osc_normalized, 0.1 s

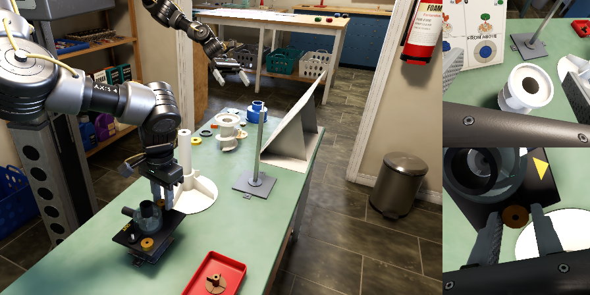R 430 -325 845, 0 0 -100, -88 48 0, 33. L 550 246 985, 53 -74 -41, -76 -63 17, 110. Base. Camera 649 -891 1356, -11 86 -51, 99 14 2

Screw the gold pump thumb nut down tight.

[-0.005, 0.003, -0.001, 0.000, -0.001, 0.326, 0.41, 0.000, 0.000, 0.000, 0.000, 0.000, 0.000, -1.00, 0.000, 0.000, 0.000]
